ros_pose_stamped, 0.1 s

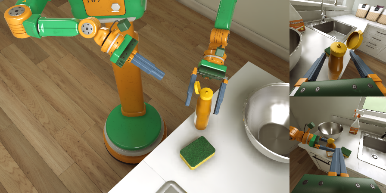R 409 179 237, 36 81 -47, 91 -41 0, 0. L 436 306 114, 86 -28 -42, -19 -95 24, 80. Camera 935 186 867, -58 -6 -81, -2 100 -6
right_pose: {position: {x: 0.4093, y: 0.1789, z: 0.2371}, orientation: {x: -0.719, y: -0.465, z: -0.434, w: 0.279}}
right_gripper: {position: 0.0000}
left_pose: {position: {x: 0.4363, y: 0.3060, z: 0.1144}, orientation: {x: 0.841, y: -0.019, z: 0.517, w: 0.157}}
left_gripper: {position: 0.0799}

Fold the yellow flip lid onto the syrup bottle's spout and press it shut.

right_pose: {position: {x: 0.4096, y: 0.1789, z: 0.2370}, orientation: {x: -0.719, y: -0.465, z: -0.434, w: 0.279}}
right_gripper: {position: 0.0002}
left_pose: {position: {x: 0.4363, y: 0.3061, z: 0.1145}, orientation: {x: 0.841, y: -0.019, z: 0.518, w: 0.157}}
